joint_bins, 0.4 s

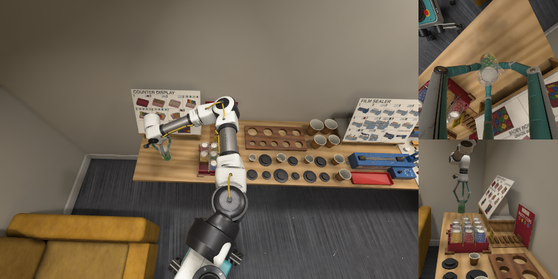R joints 86 65 -108 106 82 -70 83, 523 -387 154, -1 0 -100, 76 -65 -1, 40, tips 0 -24 199, 23 14 199, -24 14 199. Torso joints 515. Base. Head -59 60. Camera 11 -67 1218, 26 -43 -86, -86 -52 0

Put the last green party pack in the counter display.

131 167 121 163 124 123 123 36 128 128 128 128 128 128 128 128 128 128 128 128 128 128 128
